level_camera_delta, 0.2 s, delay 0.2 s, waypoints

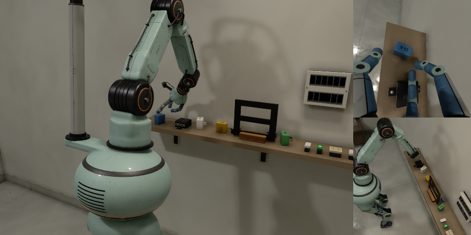R -36 440 1546, -40 74 55, 78 -5 63, 53, tips 0 -76 147, 12 7 147, -12 7 147. Base. Camera 533, 0 30 95, 100 1 0

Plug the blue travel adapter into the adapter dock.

R483509526499497496499i500500500m500500500 B500500500
